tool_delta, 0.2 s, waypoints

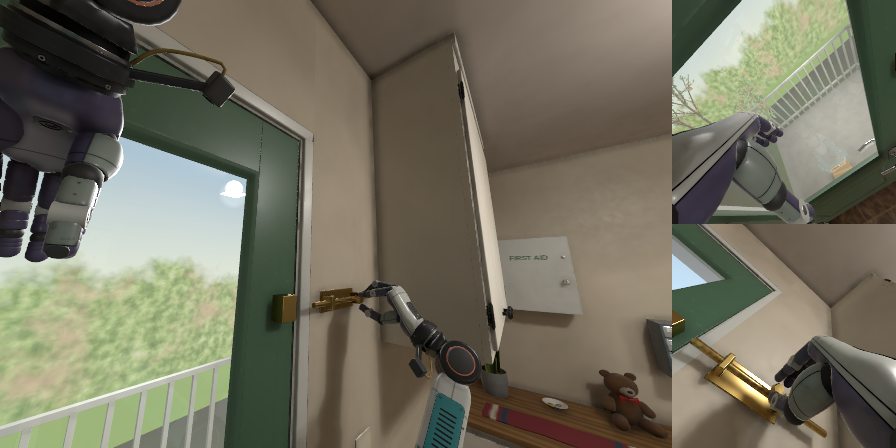R 71 73 583, -79 0 61, 0 -100 1, 15, tips 17 31 122, 22 60 122, 4 62 122, -12 57 120, -28 59 108. L -231 -21 187, 0 100 0, 79 0 -62, 93, tips 15 10 122, 21 -103 119, 4 -105 123, -13 -106 119, -28 -102 98. Camera 1674, 0 -20 98, 100 0 0

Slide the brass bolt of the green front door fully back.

R499500474500500500519t499491500i500513501m500511500r500513500l500511500 L500501500
